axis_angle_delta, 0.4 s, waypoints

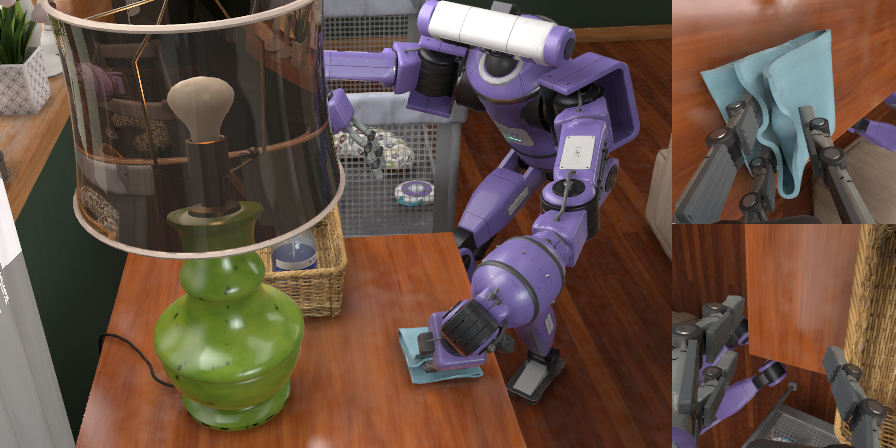R 600 -62 883, -21 40 -89, 49 -75 -45, 80. L 723 239 674, -44 -47 -76, -50 -58 65, 30. Camera 1663 843 1652, -63 -57 -54, -66 75 -2

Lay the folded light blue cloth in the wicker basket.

right position: 0.1 0.3 -0.1; rotation: -0.29 -0.13 -0.95 0.8
left position: 0.2 0.2 0.3
